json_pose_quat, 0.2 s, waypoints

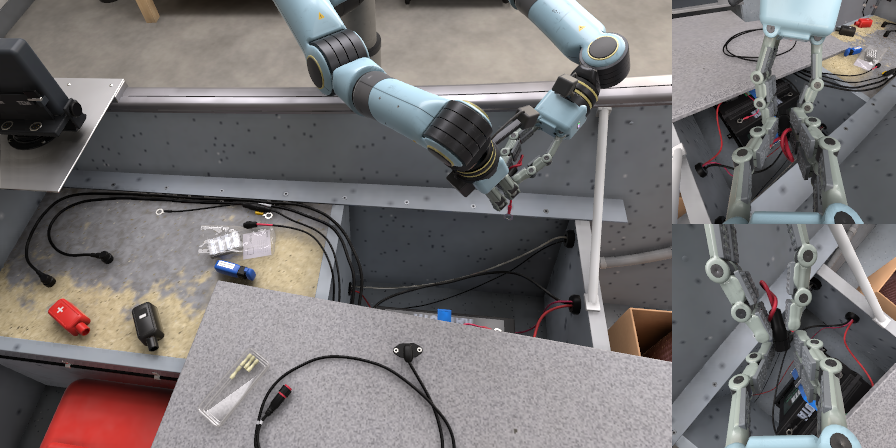R 653 -202 131, 5 47 -88, 100 -7 2, 23. L 650 -170 151, 7 -89 -46, -100 -8 0, 14. Camera 928 -654 792, -50 26 -83, 59 80 -11
{"right": {"position": [0.653, -0.202, 0.131], "rotation": [0.156, -0.707, -0.665, -0.184], "gripper": 0.023}, "left": {"position": [0.650, -0.170, 0.151], "rotation": [0.354, 0.629, -0.577, 0.382], "gripper": 0.014}}

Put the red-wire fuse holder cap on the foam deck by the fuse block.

{"right": {"rotation": [0.155, -0.707, -0.665, -0.185], "gripper": 0.001}, "left": {"gripper": 0.000}}
